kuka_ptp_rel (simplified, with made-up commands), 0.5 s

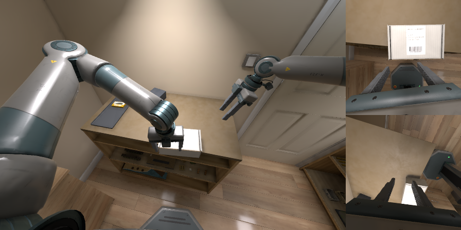R joints 112 48 -114 105 -67 65 -41, 594 -216 202, 1 31 -95, -100 0 -1, 60. L joints 102 21 -108 137 -100 75 -56, 409 55 122, 14 -1 -99, 12 -99 2, 99. Torso joints 751. Base. Camera 137 6 619, 71 7 -71, 10 -100 0

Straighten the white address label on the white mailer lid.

R: PTP_REL {A1 0.04, A2 0.02, A3 0.01, A4 0.05, A5 0.00, A6 0.01, A7 0.04}
L: PTP_REL {A1 -5.59, A2 -3.29, A3 -4.60, A4 -3.73, A5 -7.61, A6 -0.74, A7 -1.66}
